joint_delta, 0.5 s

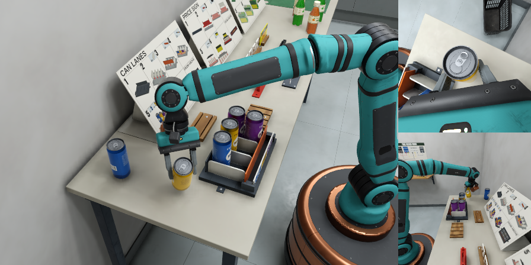R joints -9 13 90 24 81 78, 756 201 120, -11 39 -91, 96 28 0, 57. Camera 695 858 861, 2 -74 -67, -100 -2 -1

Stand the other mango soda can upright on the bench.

R559515527687471494490
